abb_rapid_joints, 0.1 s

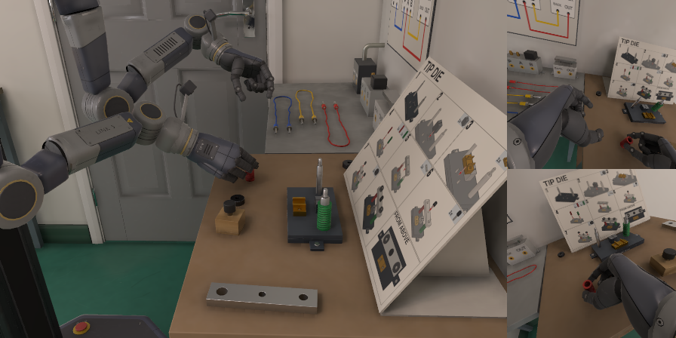R joints -69 10 8 77 -57 -58 136, 435 145 43, 49 60 -63, 77 -63 0, 8, tips 15 30 125, 16 63 126, 6 43 74, -10 40 66, -21 39 59. L joints 19 10 27 103 51 -92 -4, 448 289 154, 19 -72 -67, -97 -26 0, 31, tips 15 -15 124, 15 -78 125, 6 -44 74, -10 -40 66, -21 -39 60. Torso joints 593. Base. Camera 511 -722 468, -7 89 -45, 100 6 -3
T_ROB_R: MoveAbsJ [-68.6,10.5,8.2,77.3,-57.0,-58.1,135.9], vmax, fine, tool0;
T_ROB_R: g_MoveTo 8.3;
T_ROB_R: Set_thumb [15.2,29.7,124.8];
T_ROB_R: Set_index [15.6,62.9,125.7];
T_ROB_R: Set_middle [6.4,43.3,73.9];
T_ROB_R: Set_ring [-9.7,40.5,65.6];
T_ROB_R: Set_little [-21.3,38.9,59.2];
T_ROB_L: MoveAbsJ [19.4,9.8,27.5,102.6,51.1,-91.6,-4.4], vmax, fine, tool0;
T_ROB_L: g_MoveTo 30.9;
T_ROB_L: Set_thumb [15.2,-15.2,124.3];
T_ROB_L: Set_index [15.3,-78.4,125.4];
T_ROB_L: Set_middle [6.3,-43.9,74.2];
T_ROB_L: Set_ring [-10.2,-39.8,66.0];
T_ROB_L: Set_little [-21.5,-39.1,60.0];
Set_torso [592.9];
Set_base [0.0,0.0,0.0];

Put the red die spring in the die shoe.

T_ROB_R: g_MoveTo 0.0;
T_ROB_R: Set_thumb [16.2,38.7,121.8];
T_ROB_R: Set_index [16.6,55.9,122.7];
T_ROB_R: Set_middle [6.3,43.3,70.9];
T_ROB_R: Set_ring [-9.8,40.5,63.6];
T_ROB_R: Set_little [-21.3,39.9,57.3];
T_ROB_L: g_MoveTo 31.3;
T_ROB_L: Set_thumb [15.2,-15.0,124.3];
T_ROB_L: Set_index [15.3,-78.6,125.4];
T_ROB_L: Set_middle [6.3,-44.0,74.2];
T_ROB_L: Set_ring [-9.6,-40.0,65.5];
T_ROB_L: Set_little [-21.1,-39.8,59.7];
Set_base [-0.1,0.1,0.0];
